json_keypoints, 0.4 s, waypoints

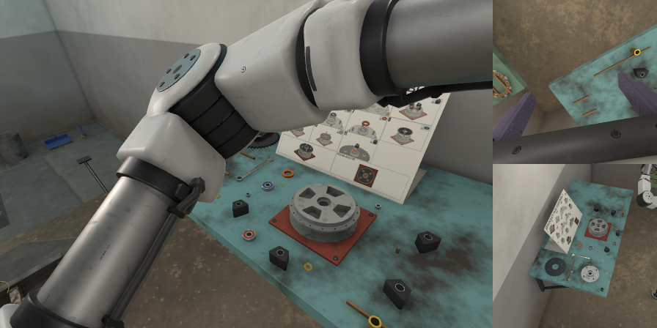R 635 -133 293, 0 0 -100, 0 100 0, 110. Base. Camera 431 -53 500, 35 76 -55, 88 -47 -9
{"arm": {"points": [634.7, -132.8, 412.9, 634.6, -197.9, 293.0, 634.7, -67.9, 292.9]}, "base": [0.0, 0.0, 0.000]}

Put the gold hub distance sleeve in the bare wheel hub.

{"arm": {"points": [638.6, -116.7, 398.9, 639.2, -161.7, 278.9, 637.7, -71.7, 278.9]}}
